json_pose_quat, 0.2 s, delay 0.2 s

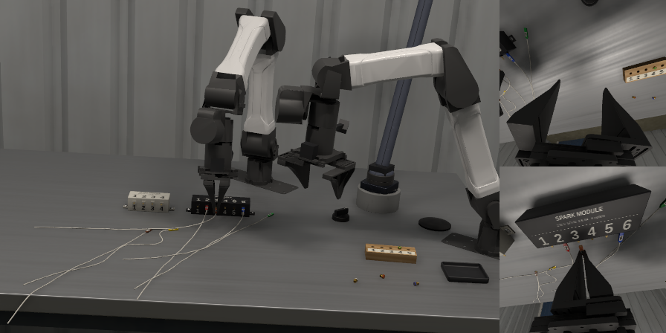R 340 -217 31, 21 16 -97, -59 81 1, 4. L 268 2 116, 3 -4 -100, -3 100 -4, 75. Camera 1677 798 699, -78 -54 -32, -59 81 6
{"right": {"position": [0.340, -0.217, 0.031], "rotation": [0.125, -0.309, 0.942, 0.044], "gripper": 0.004}, "left": {"position": [0.268, 0.002, 0.116], "rotation": [0.014, -0.015, 1.000, -0.022], "gripper": 0.075}}

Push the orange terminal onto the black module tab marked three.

{"right": {"position": [0.335, -0.220, 0.031], "rotation": [0.124, -0.311, 0.941, 0.043], "gripper": 0.000}}
